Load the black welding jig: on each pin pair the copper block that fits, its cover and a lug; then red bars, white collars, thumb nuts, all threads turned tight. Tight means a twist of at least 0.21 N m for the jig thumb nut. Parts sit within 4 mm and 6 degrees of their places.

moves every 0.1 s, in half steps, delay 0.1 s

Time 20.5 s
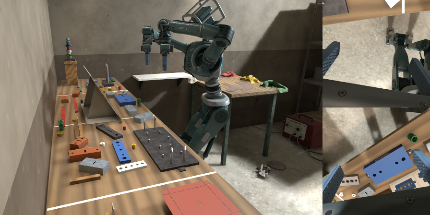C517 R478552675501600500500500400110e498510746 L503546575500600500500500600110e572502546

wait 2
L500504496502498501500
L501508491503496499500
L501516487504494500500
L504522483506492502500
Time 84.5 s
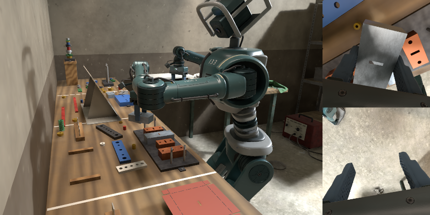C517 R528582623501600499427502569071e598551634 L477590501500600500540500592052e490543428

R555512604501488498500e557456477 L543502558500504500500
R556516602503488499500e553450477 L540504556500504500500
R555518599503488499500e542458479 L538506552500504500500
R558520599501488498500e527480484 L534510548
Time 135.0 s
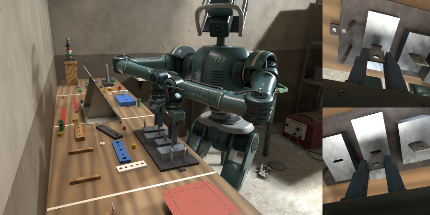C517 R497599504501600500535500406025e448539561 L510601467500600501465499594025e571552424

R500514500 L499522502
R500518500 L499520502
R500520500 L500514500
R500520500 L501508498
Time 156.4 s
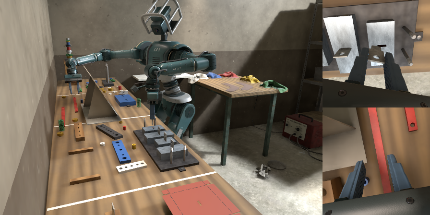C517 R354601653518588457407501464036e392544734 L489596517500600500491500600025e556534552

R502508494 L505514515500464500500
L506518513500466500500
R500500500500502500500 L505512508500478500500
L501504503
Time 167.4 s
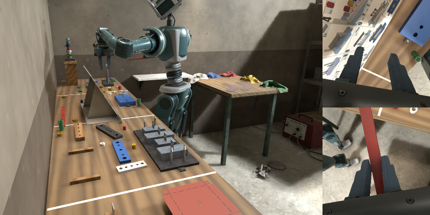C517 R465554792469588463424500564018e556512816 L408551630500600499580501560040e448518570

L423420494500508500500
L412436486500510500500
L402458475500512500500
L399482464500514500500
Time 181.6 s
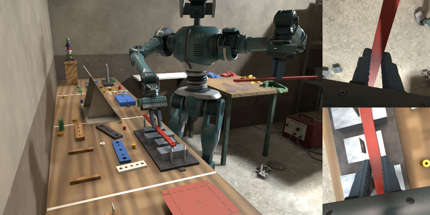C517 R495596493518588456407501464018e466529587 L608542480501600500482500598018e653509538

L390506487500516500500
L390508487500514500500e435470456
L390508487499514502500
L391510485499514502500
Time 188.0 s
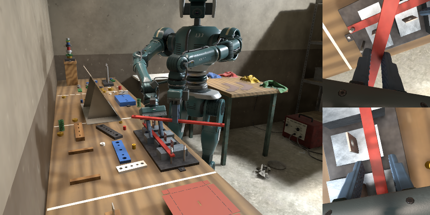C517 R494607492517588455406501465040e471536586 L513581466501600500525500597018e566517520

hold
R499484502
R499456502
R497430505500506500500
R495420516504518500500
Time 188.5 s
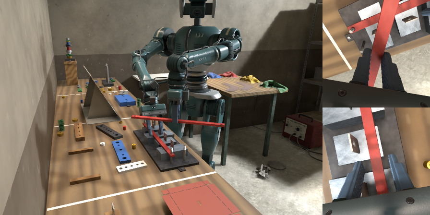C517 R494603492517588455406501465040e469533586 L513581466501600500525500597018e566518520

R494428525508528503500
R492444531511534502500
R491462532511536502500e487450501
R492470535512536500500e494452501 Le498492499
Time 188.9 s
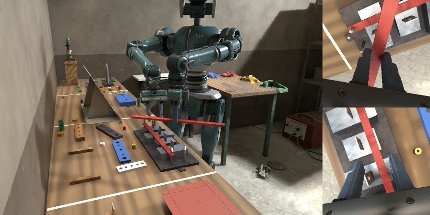C517 R493589496509590457402501482040e462521588 L513581466501600500525500597018e566518520

R492476535514538500500e497462505
R494478536513538499500
R495484537513538499500 L499496509500506500500
R494484536513536499500 L498486522498520499500
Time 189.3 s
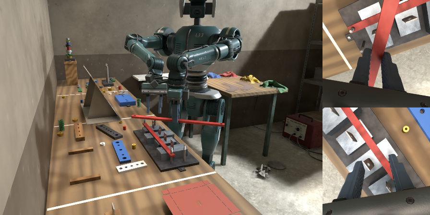C517 R491583505497594466401501512040e461512588 L513581467501600500526500597018e566516519

R494486536511536498500 L495484535498530499500
R495488537512538496500 L493490541500534500500
R495488537510538495500 L492500542502536501500
R495490537510536495500 L493504541502538501500
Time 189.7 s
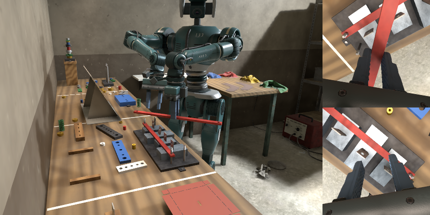C517 R490580512491596475406501535040e460509589 L512580472501600499543500590018e572514517

R495492537510536495500 L493508541500536500500
R495492537512538493500 L493510541500536500500
R496492536510538492500 L490512541501536498500e509498496
R498494537510536492500 L491516540501536498500e507498497
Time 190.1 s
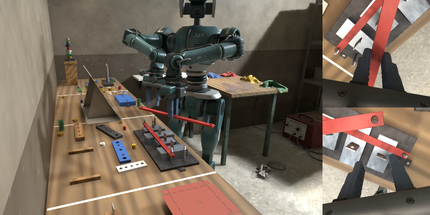C517 R489579519490598485419501559040e458507590 L511582481500600499565500576018e576514516

R498496537508536491500 L490520541500536500500e507502497
R498496537508536491500 L493526541500536500500e504506498
R499498535508536491500 L493534541500536500500
R498500537508538491500 L494544539500536500500
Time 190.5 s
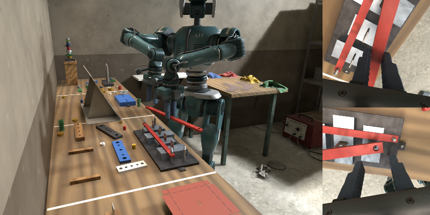C517 R488577528493600494440501580040e454506593 L508587490501600499585500553018e577515516

R499504535506536490500 L494552532500530500500
R500510533505534489500 L496554521500518500500
R500512526504526490500 L497542512500510500500
R499508513502514497500 L500520504
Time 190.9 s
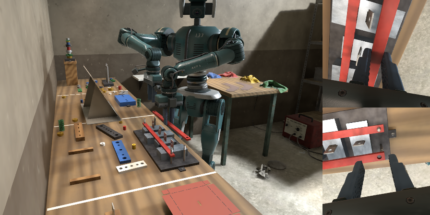C517 R488578534499600499460500591040e451506596 L507597496501600499593500537018e576520516

hold
hold
hold
L496498502
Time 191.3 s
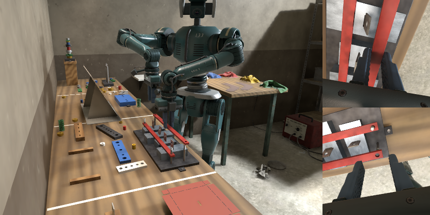C517 R488579536500600500465500594040e450507597 L507600496501600499594500535018e576522516

L495502504
L496504502
L499504502
L500506500
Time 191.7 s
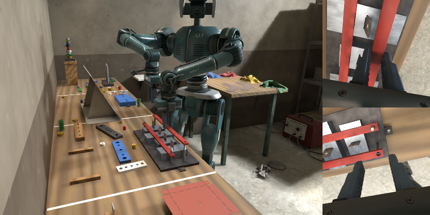C517 R488579536500600500465500594040e450507597 L506601497501600499594500535018e575522516

L500510500
hold
hold
hold
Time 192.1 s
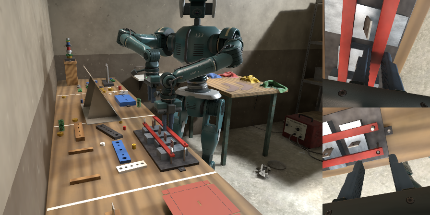C517 R488579535500600500465500594040e450507597 L507603497501600499594499535018e575523517

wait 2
L500506500
L500516500
L499520502
L500518500
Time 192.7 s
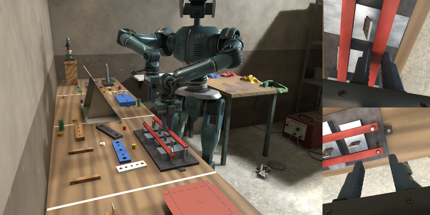C517 R488579536500600500465500594040e450507597 L506605497501600499594500535018e574525517

L500510500
hold
hold
L500492500
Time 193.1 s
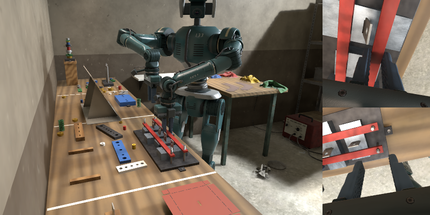C517 R488579536500600500465500594040e450507597 L506607497500600500594500535018e574526517

L502486501
L502486501497500501500
L500492500496500500500
L500502500e493494500
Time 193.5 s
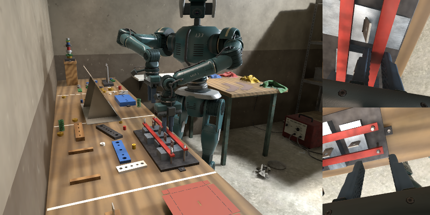C517 R488579536500600500465500594040e450507597 L507605497500600498594500535018e575525517

L499510502e492500502
L500508500e497502501
Re503494499 Le502502501
L500498500
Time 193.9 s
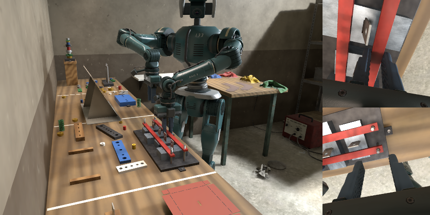C517 R488579536500600500465500594040e450507597 L507607497501600497594500535018e574525517

hold
hold
L500504500
L500510500
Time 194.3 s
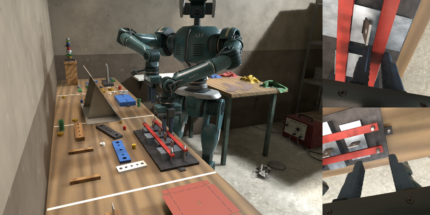C517 R488579535500600500465500594040e450506597 L507607497501600497594500535018e574525517

L500512500
L500510500
hold
hold
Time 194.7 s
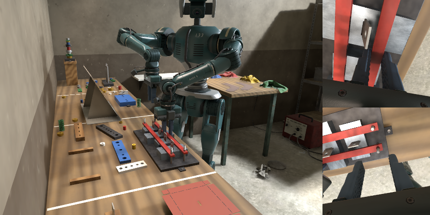C517 R488579536500600500465500594040e450506597 L507610497501600497594500535018e573527518

hold
L500500500500500500515
hold
hold
hold
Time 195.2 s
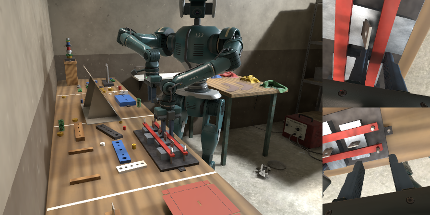C517 R488579536500600500465500594040e450506597 L506610497501600498594500535028e573527518

R494496513 L500492500
R482492536 L500478500
R470488562 L499462502
R460492581 L497454505
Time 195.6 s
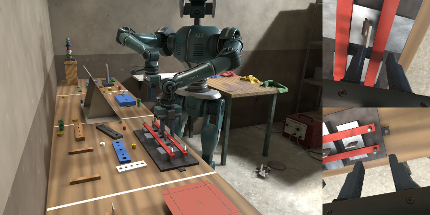C517 R487579539500600500465500594040e447505600 L507608497501600498594500535033e574526517

R455496592 L486456510
R454498599 L474468519502500501500e479478503
R453498600 L463480524e469484508
R452500602 L463490524503500499500e466498512
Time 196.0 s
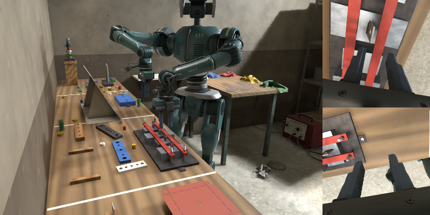C517 R478577557500600500465500594040e435502615 L504600499500600498594500535033e573521517

R452500602 L471498519503500499500
R452502602 L483504513
R452502602502500501500 L491504506
R452502602
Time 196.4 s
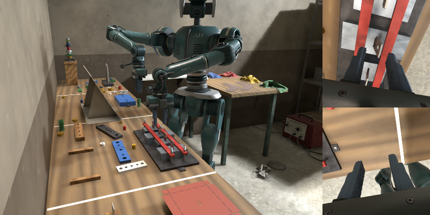C517 R468577578501600500465501594040e427502638 L498599503501600500594500535033e568522519

R452504602e494512629
R451504604
R451504604 L500500500
R451504604503500502500
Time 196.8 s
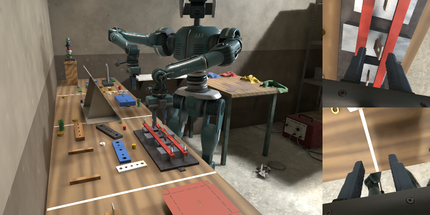C517 R458578599501600499465501594040e425506665 L497599503500600500594500535033e567522519

R451506604
R451506604
R451508604503502499500
R452508605
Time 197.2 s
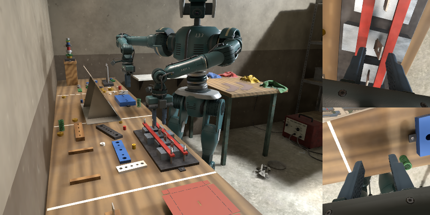C517 R448579620500600500465500594040e434516694 L497599503500600500594500535033e567522519

R451508606e597550597
R451508606e599544582
R452508605e594534565
R452510605e586522550
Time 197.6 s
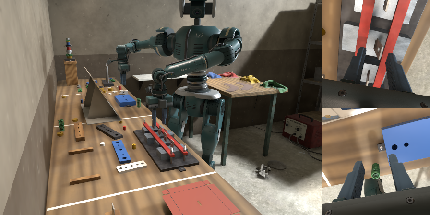C517 R437581644501600500465501594040e459528718 L497599503500600499594500535033e567522519

R453510603503500499500e575516538
R453512603e566508530
R453512603e558504525
R453512603502500501500e548502518
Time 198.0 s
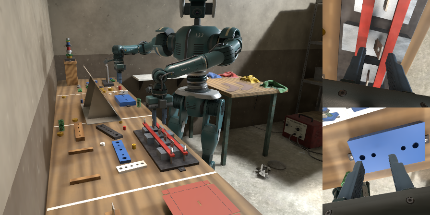C517 R428583662501600500465500594040e471530724 L497599503500600500594500535033e567522519

R454512601e537504512
R454514601e530500509
R454518601e516494505
R454518601e508496503
